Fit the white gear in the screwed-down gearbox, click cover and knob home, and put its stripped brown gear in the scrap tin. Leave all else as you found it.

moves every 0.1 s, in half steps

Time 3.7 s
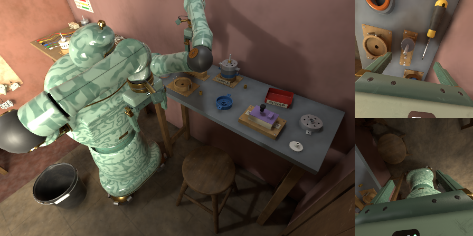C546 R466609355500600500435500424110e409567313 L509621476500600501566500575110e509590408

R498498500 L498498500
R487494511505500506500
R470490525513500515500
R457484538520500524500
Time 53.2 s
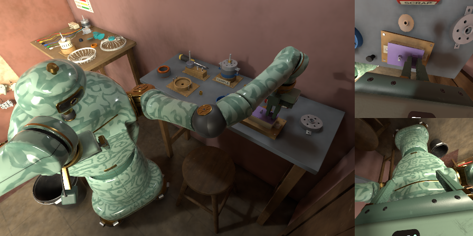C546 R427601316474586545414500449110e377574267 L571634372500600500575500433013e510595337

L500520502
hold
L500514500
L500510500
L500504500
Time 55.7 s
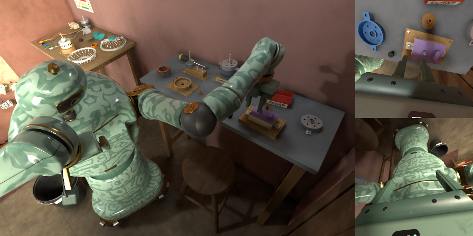C546 R427601316474586545414500449110e377574267 L554630380501600500575499433034e503588333

L407538538500500502500
L421538533
L440532525
L465524515
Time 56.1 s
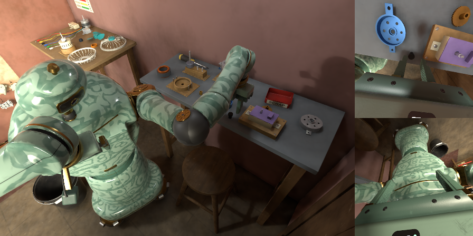C546 R427601316474586545414500449110e377574267 L539638386501600500575499434034e498590328

L485514507
L496506502
hold
hold
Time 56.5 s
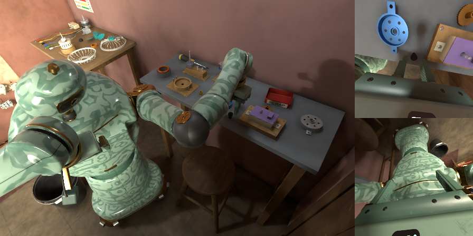C546 R427601316474586545414500449110e377574267 L538639386500600500575500434034e498591328

L498504502
L498522500
L498540500
L500534502
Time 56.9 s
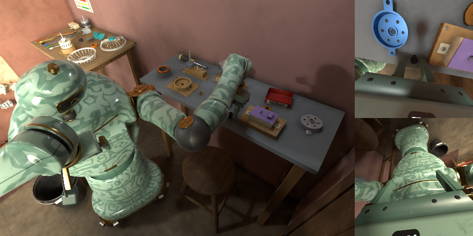C546 R427601316474586545414500449110e377574267 L538645386500600500575500434034e498594327

L500518502
hold
hold
L500500500
L500500500500500500466
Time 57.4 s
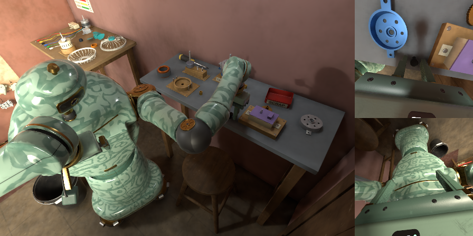C546 R427601316474586545414500449110e377574267 L538646386500600500575500434034e499596327

hold
hold
hold
L504486500
